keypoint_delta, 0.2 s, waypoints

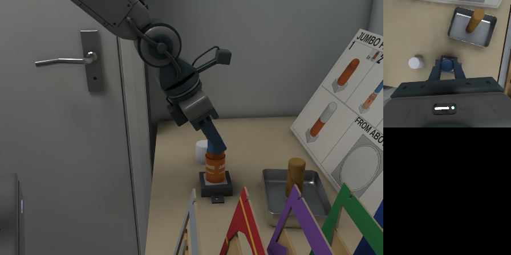R 41 316 636, 45 89 13, 27 0 -96, 29. Camera 1221, -1 41 91, 100 2 0

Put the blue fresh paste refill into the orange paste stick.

R500501500490500536510500464
